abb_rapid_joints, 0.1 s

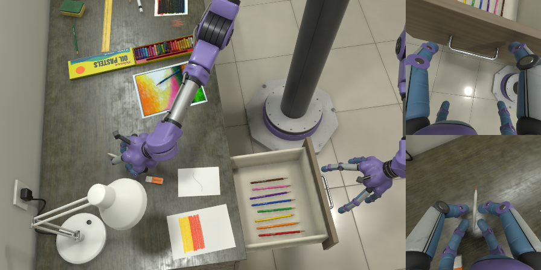R joints 46 16 33 124 91 22, 689 -624 208, -3 -63 -78, -60 63 -49, 35, tips 0 -28 179, 28 0 179, 0 27 179, -28 0 179. L joints 18 6 65 65 -95 98, 599 180 77, 9 -50 -86, -25 -85 47, 195, tips 0 110 179, 110 0 179, 0 -110 179, -110 0 179. Camera 1127 -179 1492, -41 -14 -90, -20 98 -6
T_ROB_R: MoveAbsJ [46.4,15.8,33.1,124.2,91.0,21.6], vmax, fine, tool0;
T_ROB_R: g_MoveTo 35.1;
T_ROB_R: Set_thumb [0.0,-27.5,178.8];
T_ROB_R: Set_index [27.8,-0.1,179.0];
T_ROB_R: Set_middle [0.0,27.1,179.0];
T_ROB_R: Set_ring [-27.8,-0.1,179.0];
T_ROB_L: MoveAbsJ [17.6,5.7,64.7,65.1,-94.9,98.1], vmax, fine, tool0;
T_ROB_L: g_MoveTo 195.4;
T_ROB_L: Set_thumb [0.0,109.7,178.8];
T_ROB_L: Set_index [109.8,0.0,178.8];
T_ROB_L: Set_middle [0.0,-109.8,178.8];
T_ROB_L: Set_ring [-109.8,0.0,178.8];

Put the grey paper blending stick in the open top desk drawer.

T_ROB_R: MoveAbsJ [47.1,15.6,30.6,124.7,88.8,23.4], vmax, fine, tool0;
T_ROB_R: g_MoveTo 35.2;
T_ROB_R: Set_thumb [0.0,-28.0,179.5];
T_ROB_R: Set_index [27.4,0.0,179.2];
T_ROB_R: Set_middle [0.0,27.5,179.1];
T_ROB_R: Set_ring [-27.4,0.0,179.2];
T_ROB_L: Set_index [109.9,0.0,178.8];
T_ROB_L: Set_middle [0.0,-109.9,178.8];
